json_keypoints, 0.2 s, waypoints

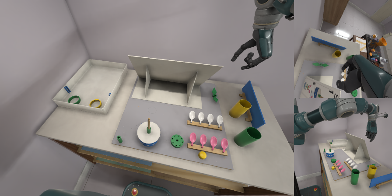R 615 -271 293, 15 34 -93, -43 -82 -37, 21, tips 15 21 125, 15 72 126, 6 43 74, -10 40 66, -21 39 60. Base. Camera 129 12 582, 62 13 -78, 21 -98 0
{"arm": {"points": [596.9, -311.3, 405.0, 623.5, -253.8, 300.9, 605.6, -287.8, 285.8], "thumb": [14.7, 21.2, 124.5], "index": [15.3, 71.8, 125.5], "middle": [6.1, 43.1, 73.9], "ring": [-9.6, 40.0, 66.4], "little": [-21.2, 39.2, 59.6]}, "base": [0.0, 0.0, 0.000]}

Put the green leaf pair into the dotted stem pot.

{"arm": {"points": [589.5, -312.9, 367.5, 633.7, -272.9, 261.3, 601.6, -295.4, 247.6], "thumb": [15.2, 20.8, 124.7], "index": [15.4, 72.5, 125.5], "middle": [5.9, 43.0, 74.5], "ring": [-9.8, 39.8, 66.5], "little": [-21.5, 39.3, 59.6]}, "base": [-0.4, 0.0, 0.000]}
